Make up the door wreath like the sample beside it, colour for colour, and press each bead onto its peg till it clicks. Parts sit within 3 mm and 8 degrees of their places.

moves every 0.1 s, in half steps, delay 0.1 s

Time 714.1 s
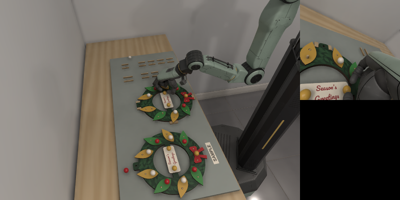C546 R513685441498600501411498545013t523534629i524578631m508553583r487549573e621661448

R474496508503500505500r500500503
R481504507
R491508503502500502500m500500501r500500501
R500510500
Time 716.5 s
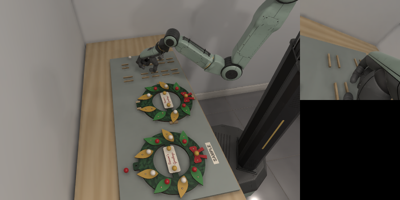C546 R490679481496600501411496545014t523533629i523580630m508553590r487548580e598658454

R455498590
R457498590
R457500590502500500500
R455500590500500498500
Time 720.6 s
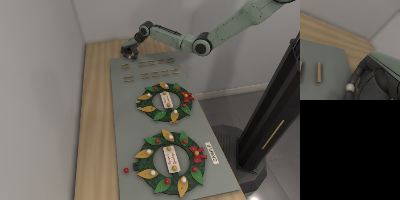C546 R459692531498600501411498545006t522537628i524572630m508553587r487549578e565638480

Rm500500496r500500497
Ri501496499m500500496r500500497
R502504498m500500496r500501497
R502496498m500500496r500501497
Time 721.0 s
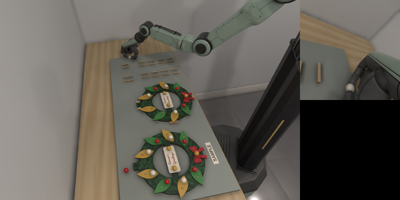C546 R459692531498600501411498545005t522537628i524572630m508553581r487549573e565638480

R502486498
R501466496t500504499m500501497r500501497
R502452488
R510450463
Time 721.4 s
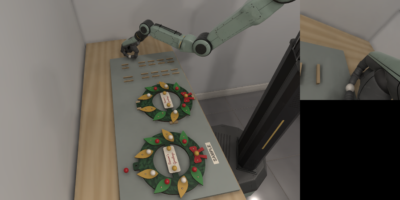C546 R460688531498600501411498545005t522538628i525571630m508553577r487550570e565638479

R521456437t501504499r500501499
R526472417
R530488406
R531498400
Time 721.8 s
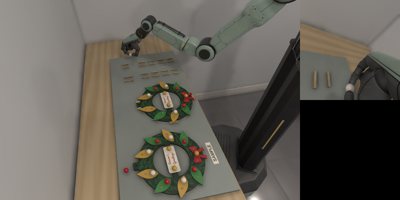C546 R463679521497600501411497545006t522538628i525571630m508554576r487551568e569643473

R531502400
R531502402
R531502402
R531502400
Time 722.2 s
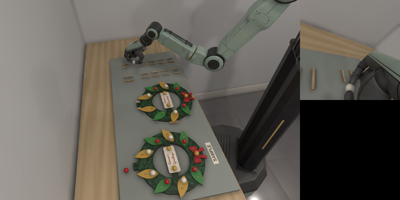C546 R470679497497600501411497545006t522538629i525571630m508554576r487551568e578651462

R531502398
R531500400
R531500402
R531502402
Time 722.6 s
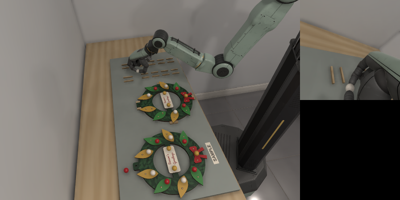C546 R477679475497600501411497545006t522538629i525571630m508554576r487551568e586655453

R531502402
R531500400
R531500400
R531502402
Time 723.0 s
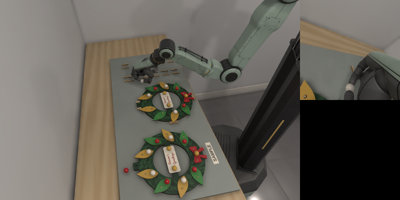C546 R483679456498600501411497545006t522538629i525571630m508554576r487551568e593657447

R530500404
R530500404
R530502404
R527508413
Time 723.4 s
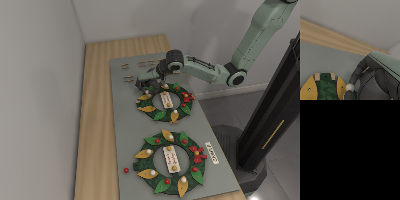C546 R491679431498600501411497545006t522538629i525571630m508554576r487551568e597658441

R522516431
R513528456
R506534477
R501522492
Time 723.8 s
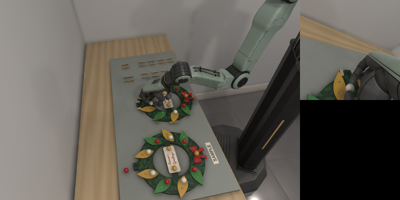C546 R496682416498600502411497545006t522538629i525571630m508554576r487551568e599658438

hold
hold
hold
hold
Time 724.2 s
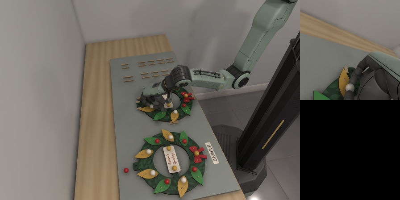C546 R496685415498600501411498545006t522538629i525571630m508554576r487551568e600658438

hold
R502502502
R502504502
R500506500
R500506500
R500506500
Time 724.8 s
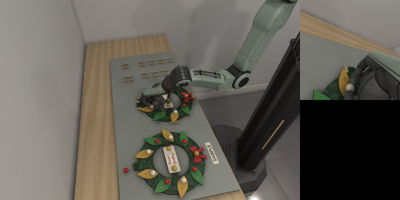C546 R496686415498600501411498545006t522538629i525571630m508554576r487551568e600658438

R500506500
R500508500
R500506500
hold
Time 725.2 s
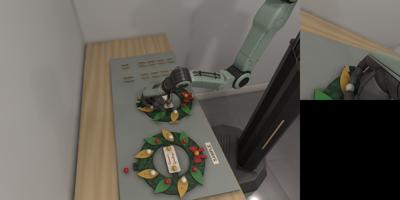C546 R496687415498600501411498545006t522538629i525571630m508554576r487551568e600658438

hold
Rt501502499i500498499
Rt501500500i500499500
Rt500499500i500501500
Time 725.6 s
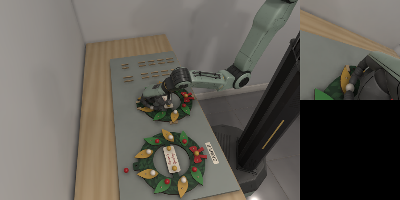C546 R496688415498600501411498545006t523537629i524572630m508554576r487551568e600658439

hold
Rt499499500i500501500
Rt500498500i500501500
Rt500495501i500505500
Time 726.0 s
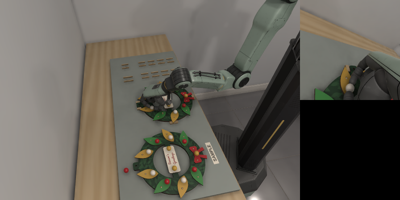C546 R496688415498600501411498545008t522536629i524573631m508554576r487551568e600658439

Rt500496500i500504500
Rt500499500i499504500m500499506r500498505
Rt500502499m500498509r500499506
R500494500m500498509r500499506
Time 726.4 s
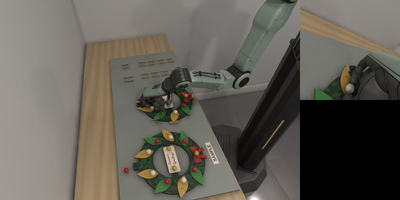C546 R496688415498600501411498545014t522532629i524578631m508553579r487550571e600658439

R500484500t500501500m500500507r500499506
R498476502m500501505r500499506
R493474503501500504500r500499504
R487482506503500505500
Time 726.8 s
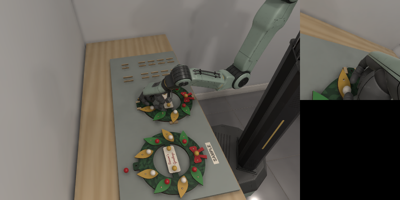C546 R496684415498600501411497545012t522534629i523579631m508552588r487549578e600658438

R478492509503500505500
R476500508501500504500
R487508506
R495510503502500502500
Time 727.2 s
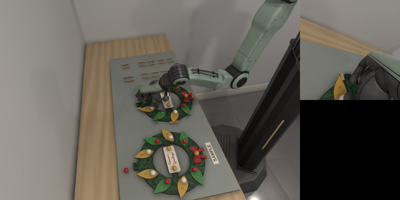C546 R492682416495600503411494545013t522534629i523579631m508553589r487548579e598658438

R500510500
R502512498
R500516500
R500516500
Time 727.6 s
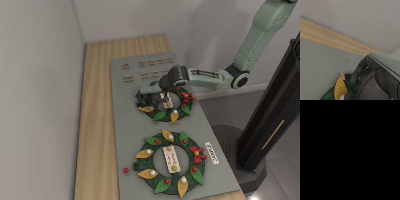C546 R491684417493600503411493545012t522535628i523579631m508553589r487548579e598658438

hold
Rt500499502
hold
Rt501498503
R498502500500498500500t501497503i500501500
R499482496500496500500
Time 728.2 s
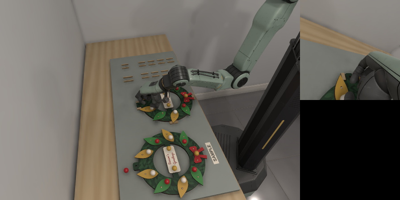C546 R491684417493600503411493545011t522535627i523579631m508553589r487548579e598658438

R493470479502486500500t501497503
R486474453500470500500t500499500
R479486432500458498500t500501499
R475494419500450498500
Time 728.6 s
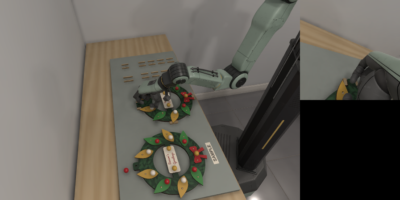C546 R490679411494600502406493533015t523532630i523580631m508553589r487548579e596657437

R472498414498446500500
R472500412498444500500
R472500412498444498500
R472498412498444498500
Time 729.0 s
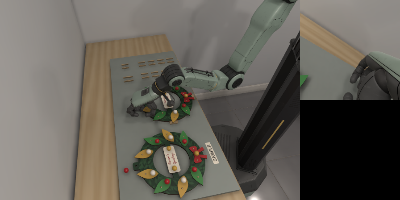C546 R484679393495600500400495494014t523533629i523580631m508553589r487548579e589655433

R472498412498444500500
R472500412498444500500
R472500412498444500500
R472498412498444500500
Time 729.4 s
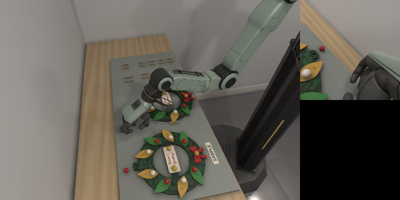C546 R478679373497600499412496453014t523533629i523580631m508553589r487548579e578649427

R472498414498448500500
R473498418498450500500
R476500425500452500500
R479498434500458500500
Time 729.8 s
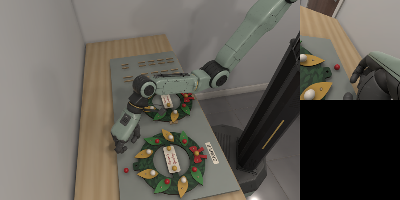C546 R472679356498600498434497425014t523533629i523580631m508553589r487548579e564638420

R483500442498464500500
R486508453498472500500
R489516466500478500500
R493514481500488500500
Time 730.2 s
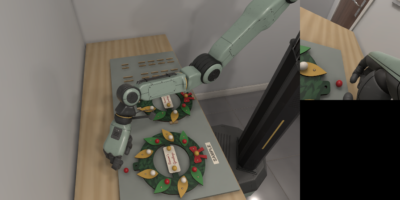C546 R468680341499600498462498408014t523533629i523580631m508553589r487548579e551624412

R499506494498496500500
R502500500
hold
hold
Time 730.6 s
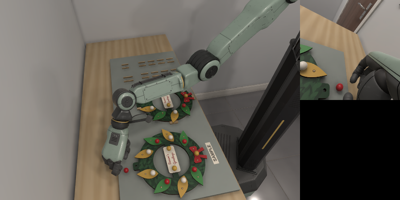C546 R467681338499600498468498405014t523533629i523580631m508553589r487548579e548620410

hold
R504510488
R510520479
R511528480
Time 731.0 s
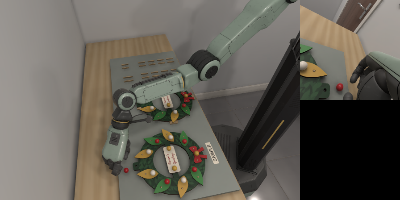C546 R467682338499600498468498405014t523533629i523580631m508553589r487548579e548619409

R508530489
R503528496
R500524500
R500520500
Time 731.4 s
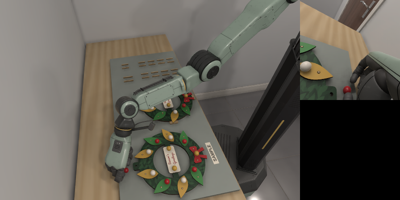C546 R469689335500600498467498405014t523533629i523580631m508553589r487548579e548618408

R500516500
R500508500
Rt499501500
R500506500
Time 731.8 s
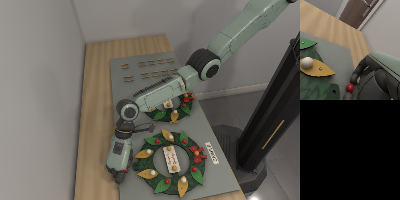C546 R469691335499600498467498405014t523533629i523579630m508553589r487548579e548617407

hold
Rt500502500i500498500
Rt499505500i500495500
hold
Rt500504500i501495500
Ri500495500
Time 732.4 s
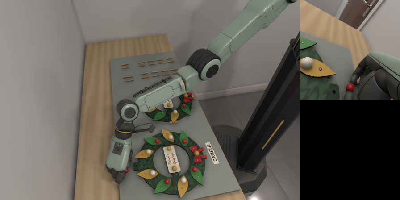C546 R469692334499600498467497406009t522536629i524575630m508553589r487548579e548617407

Rt500502500
Rt500498500i500499500
Rt500501499i500498499m500500499r500500499
Rt501503498i501497498m500500496r500500496
hold
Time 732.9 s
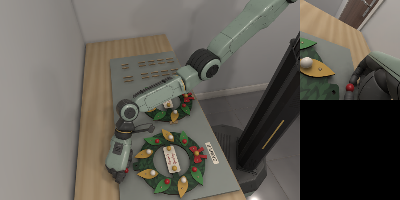C546 R469692334499600497467497406007t522536628i524573630m508553588r487548579e548617407

Rt501504499i501496499m500500496r500500496
Rm500500496r500500497
Rm500500496r500500497
Rm500500496r500501497
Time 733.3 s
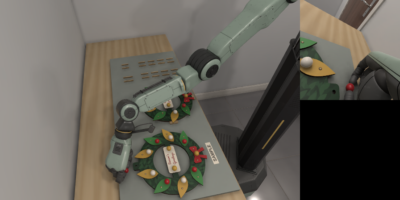C546 R469692334499600498467497405006t522537628i525572630m508553583r487548573e548617407

R502496500
R502486502t500504499i500496499m500500497r500501497
R503466505500502500500m500500497r500501497
R505450509500504500500
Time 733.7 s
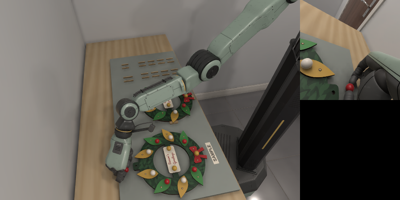C546 R469690335499600498467498406006t522537628i524572630m508553579r487550570e548618407

R513456522500506500500m500501498r500501498
R518470535500510500500
R524478540500514500500
R525480547500516498500
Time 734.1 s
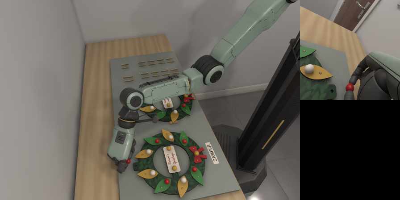C546 R472682339499600498463497407006t522537628i524572630m508554576r487551568e554627412

R531490558502518498500
R538498567502520498500
R544502576500524498500
R546500587500526500500
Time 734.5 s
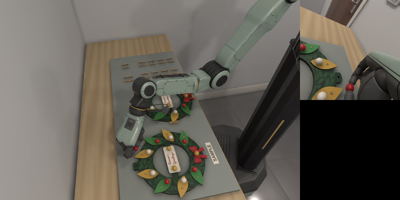C546 R480679353498600498448497414006t522537628i524572630m508554576r487551567e565639420

R549502593500528500500
R551502594500530498500
R551502596502530498500
R553502596502530498500
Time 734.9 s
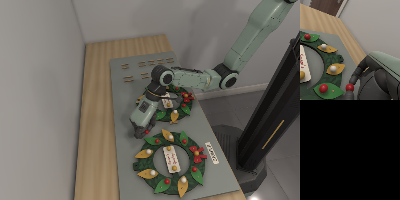C546 R490678374497600497431496428006t522537628i524572630m508554576r487551567e581651431

R553504596502530498500
R551502596502530498500
R550506591500528498500
R543512580500524498500
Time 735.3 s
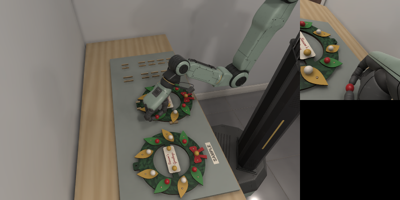C546 R502679395497600498416496446006t522537628i524572630m508554576r487551567e598658440

R533524560502518498500
R518536535502512498500
R508532515502506498500
R501516504
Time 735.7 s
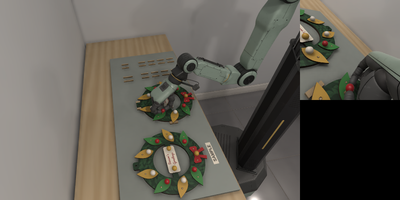C546 R508683405498600498410497456006t522537628i524572630m508554576r487551567e611660445

hold
hold
hold
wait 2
R498500500
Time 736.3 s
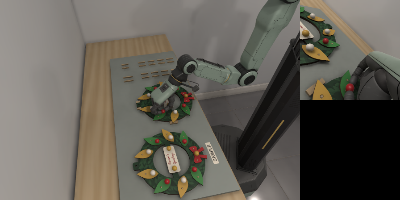C546 R508685406498600499410498456006t522537628i524572630m508554576r487551567e612661445

R498502500
R500504500
R500506500
R500506500
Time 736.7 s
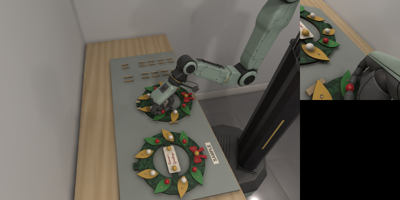C546 R508686406498600499410498456006t522537628i524572630m508554576r487551567e611661445

R500508500
R500508500
hold
hold
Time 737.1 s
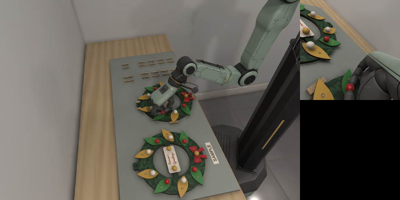C546 R508688406498600499410498456006t522537628i524572630m508554576r487551567e612661445

hold
Rt500502499i500498499
Rt500499500i500499500
Ri500501500
Rt500499500
Rt500499500i500501500
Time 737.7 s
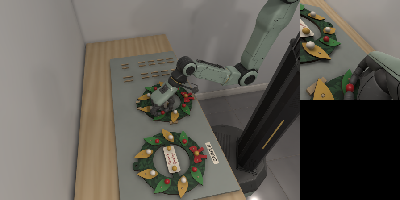C546 R508688406498600499410498456008t522536629i524573631m508554576r487551567e612661446

Rt500498500i500501500
Rt500496500i499504499
Ri499504500m500500501r500500501
Rt500499500i499504500m500499506r500498506
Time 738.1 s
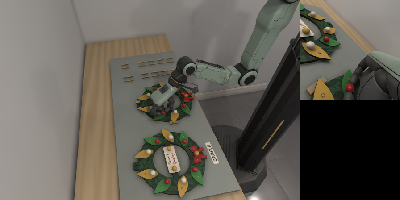C546 R508688406498600499410498456013t522533628i524576630m508554576r487551567e612661446

Rt500502500i500502500m500500507r500497507
R500496500i500501500m500500507r500498508
R502486502m500500507r500500506
R498476500m500499506r500500504
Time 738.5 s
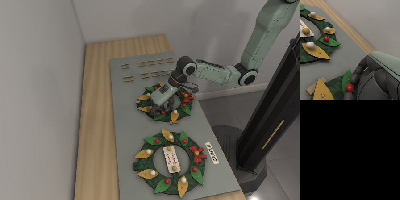C546 R508687406498600499410498456013t522534629i523578630m508553583r487548575e612661445

R492474497497500504500r500500503
R487482492
R480492487497500506500
R480500487
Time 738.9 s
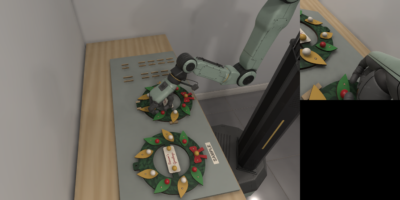C546 R506682405496600498410495456012t522534628i523579630m508552589r487548580e610660445

R489506494500500502500
R494508499500500502500
R500510500
R502512500
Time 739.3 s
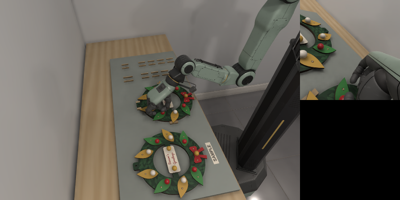C546 R503683403494600497410493456012t522535628i523579630m508552589r487548580e609660444

R500516500
R500516500t501498502
hold
Rt501497503
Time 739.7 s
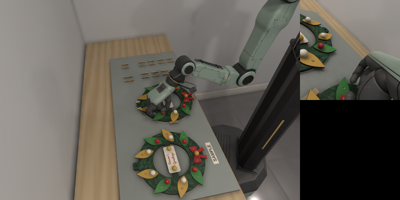C546 R504684403494600497410493456011t522535627i523579630m508552589r487548580e609660445

hold
Rt501497504
R500502500t501493504i499504500
R502484502t502489504i499507500
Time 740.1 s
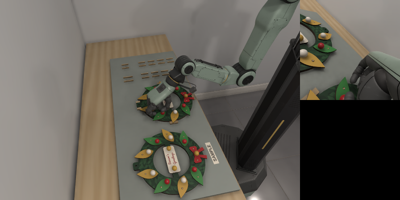C546 R504684403494600497410493456011t522535627i523579630m508552589r487548580e609660445

R509466518500504500500t501484503i499510500
R522454540500506500500t498487504i498510504
R533454558500508498500t495491509i497510510
R538458567503510496500t495493513i498509514
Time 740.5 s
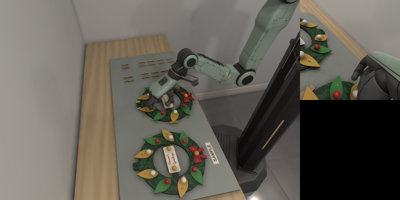C546 R507676409494600497409493459034t522518633i521591633m508552589r487548580e609660445

R535456569503510494500t499495513i499509514
R534448566501510494500t503496508
R534440564501510494500t503498504
R534438564503508496500t502499501
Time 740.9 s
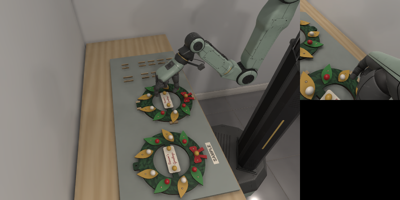C546 R515666424497600498406496466047t521511648i519602650m508552589r487548580e612661447

R533444560503508496500
R528452553503508494500t499500500
R521460542503506494500t498500500
R515468531503504496500
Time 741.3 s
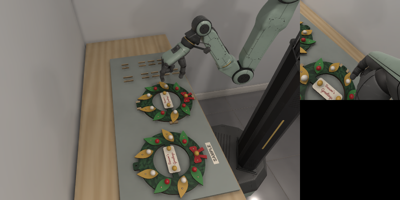C546 R522654437498600499404498472047t521510649i520602650m508552589r487548580e609660448

R511478522
R505490509500502498500
hold
hold
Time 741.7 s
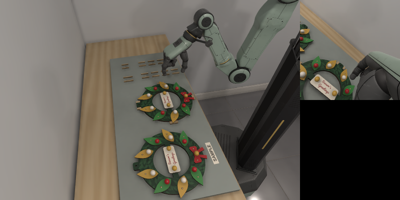C546 R524650440500600500403500474047t520511649i520602650m508552589r487548580e605660449

hold
hold
hold
hold
